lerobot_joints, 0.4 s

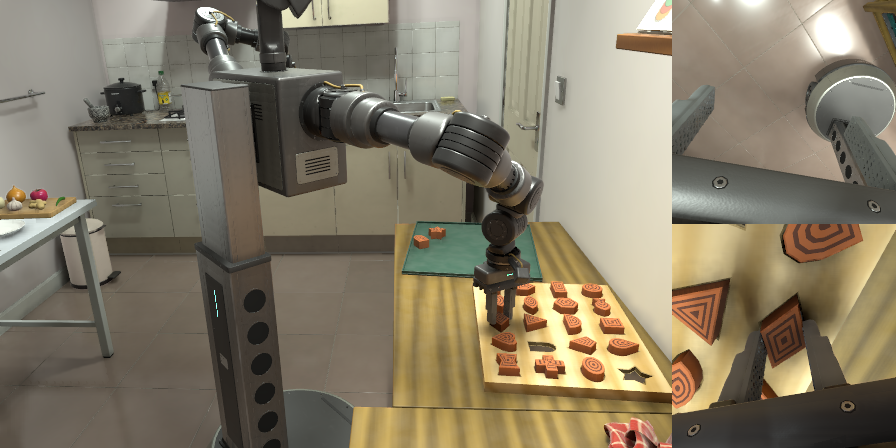R joints 89 98 -122 117 -60 -14 29, 235 -568 824, 0 0 -100, -97 23 0, 32. L joints -12 123 7 118 -68 25 129, 371 517 1097, 0 0 -100, 0 -100 0, 110. Torso joints 759. Base. Camera -652 -1256 1433, 53 78 -34, 81 -58 -5
{"right_j1.pos": 88.8, "right_j2.pos": 97.6, "right_j3.pos": -121.9, "right_j4.pos": 117.1, "right_j5.pos": -59.6, "right_j6.pos": -14.2, "right_j7.pos": 28.6, "right_grip.pos": 29, "left_j1.pos": -11.7, "left_j2.pos": 122.9, "left_j3.pos": 6.9, "left_j4.pos": 118.4, "left_j5.pos": -67.8, "left_j6.pos": 24.7, "left_j7.pos": 128.8, "left_grip.pos": 100, "t1.pos": 759.2, "forward.pos": 0.0, "left.pos": 0.0, "turn_left.pos": 0.0}

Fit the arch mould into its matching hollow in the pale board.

{"right_j1.pos": 89.4, "right_j2.pos": 98.6, "right_j3.pos": -119.6, "right_j4.pos": 118.3, "right_j5.pos": -62.6, "right_j6.pos": -13.7, "right_j7.pos": 29.3, "right_grip.pos": 38, "left_j1.pos": -11.6, "left_j2.pos": 122.8, "left_j3.pos": 6.9, "left_j4.pos": 118.4, "left_j5.pos": -67.8, "left_j6.pos": 24.7, "left_j7.pos": 128.8, "left_grip.pos": 100, "t1.pos": 759.2, "forward.pos": 0.2, "left.pos": 0.0, "turn_left.pos": 0.0}
